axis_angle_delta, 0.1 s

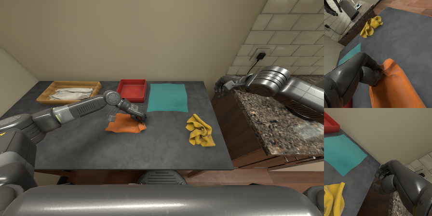R 455 -288 203, 14 2 -99, 98 13 14, 22, tips 15 29 124, 21 65 125, 4 65 125, -13 65 122, -28 67 109. L 400 130 21, 0 -2 -100, 0 100 -2, 0, tips 15 -37 124, 21 -51 126, 2 -50 125, -13 -47 122, -28 -49 110. Base. Head 0 53. Camera 67 -1 593, 60 0 -80, 0 -100 0

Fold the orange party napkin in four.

right position: 0.0 0.0 0.0; rotation: 0.33 0.94 0.10 0.1; gripper: 2.2; thumb: 0.0 0.0 0.0; index: 0.0 0.1 0.1; middle: 0.0 0.0 0.0; ring: 0.0 0.0 0.0; little: 0.0 0.0 0.0
left position: 0.0 0.0 -0.2; rotation: 1.00 -0.04 -0.05 0.7; thumb: 0.4 -3.6 -1.8; index: -0.2 2.1 -1.0; middle: 0.3 1.0 -0.5; ring: 0.0 0.0 0.0; little: 0.0 0.0 0.0
base: 0.0 0.0 0.0
